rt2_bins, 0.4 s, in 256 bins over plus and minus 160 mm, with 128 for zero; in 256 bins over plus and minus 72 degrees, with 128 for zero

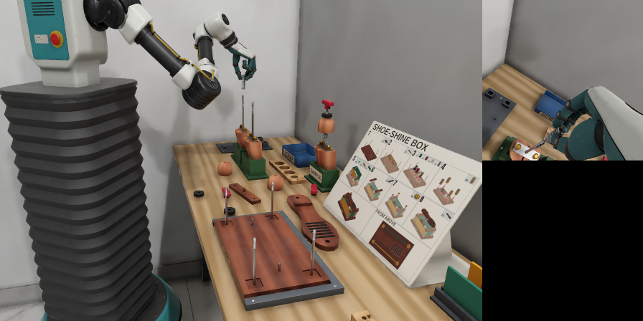R 423 -419 350, 11 7 -99, 58 -81 0, 7, tips 16 35 124, 24 57 125, 6 58 125, -10 42 58, -22 42 53. Base. Camera -1015 -950 536, 88 33 -33, 35 -94 -1

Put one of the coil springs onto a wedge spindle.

0 128 130 107 128 127 128 255 128 130 126 128 126 127 128 126 126 128 129 127 129 128 127 128 128 128
